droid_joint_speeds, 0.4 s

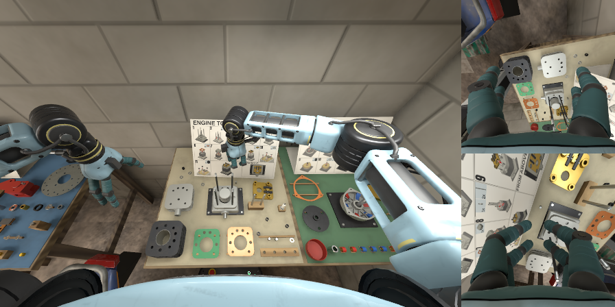R joints 83 15 -97 80 -99 80 48, 499 -19 1006, 5 -1 -100, -94 -32 -4, 17, tips 19 -17 131, 19 17 131, -19 17 131, -19 -16 131. L joints 129 88 -128 131 -89 90 32, 351 327 1106, 0 0 -100, 98 -18 0, 112, tips 19 66 131, 19 -66 131, -19 -66 131, -19 66 131. Torso joints 832. Base. Head 0 52. Camera 129 1 1526, 62 0 -79, 0 -100 0

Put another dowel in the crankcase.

[-0.40, -0.04, -0.15, -0.40, -0.18, -0.49, -0.41, 0.85, 0.000, 0.000, 0.000, 0.000, 0.000, 0.000, 0.000, 0.000, 0.000, 0.000, 0.000, 0.000, 0.00, 0.00, 0.00, 0.00, 0.00, 0.00, 0.00, 0.00, 0.000, 0.000, 0.000, 0.000, 0.000, 0.000, 0.000, 0.000, 0.000, 0.000, 0.000, 0.000, 0.000, 0.000, 0.000, 0.000, 0.00, 0.00]
